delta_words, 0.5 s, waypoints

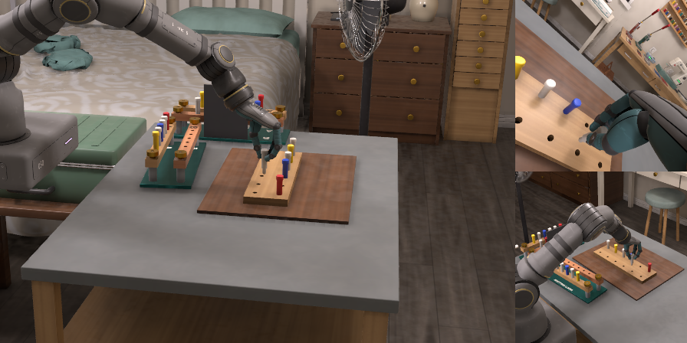R 27 576 1691, 1 100 0, 94 -1 -35, 4, tips 13 31 104, 18 45 105, 3 48 105. Base. Camera 662, 1 34 94, 100 -2 0

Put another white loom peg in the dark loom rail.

R left 119 up 25 away 55 cw 4 close 4t500510497i499495498m500496498 B500500500
